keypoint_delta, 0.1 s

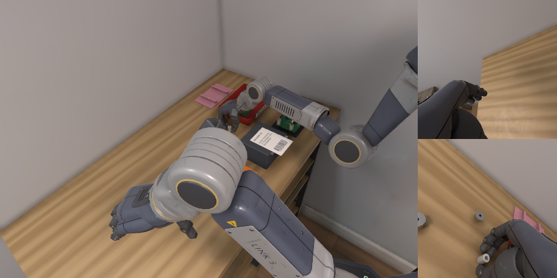R 21 676 725, 0 100 0, -76 0 65, 21, tips 15 29 125, 24 65 125, 6 65 126, -10 40 66, -22 39 60. L -123 420 212, 0 100 0, 96 0 -27, 96, tips 15 12 123, 21 -106 124, 4 -106 125, -13 -107 122, -28 -104 102. Base. Camera 697, -6 71 70, 100 9 0

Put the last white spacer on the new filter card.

R500500500492500507508500493t500506500i500495500m500494500l500500500 L500500500 B500500500
